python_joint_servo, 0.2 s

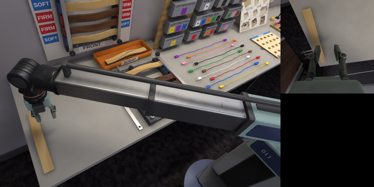R joints 41 88 237 237 0 -88 58, 756 -612 872, 0 0 -100, -99 16 0, 42. Torso joints 638. Base. Camera 726 -148 1517, -43 -47 -77, -84 53 14
arm.servo_j([0.713, 1.540, 0.237, 0.237, -0.003, -1.539, 1.019])
arm.gripper.move(0.042)
torso.move(0.638)
base.move(0.000, 0.000, 0.000)

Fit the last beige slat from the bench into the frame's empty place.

arm.servo_j([0.667, 1.521, 0.249, 0.249, -0.002, -1.521, 0.954])
